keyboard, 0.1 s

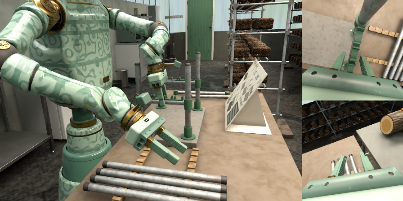R 51 304 527, 77 50 -38, -45 1 -89, 44. L 38 302 940, 19 98 -5, -28 0 -96, 44. Base. Camera 483, -1 30 95, 100 4 0

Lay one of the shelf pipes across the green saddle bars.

R> a1 f1 w2 i2 e2 l1 L> d1 r17 w1
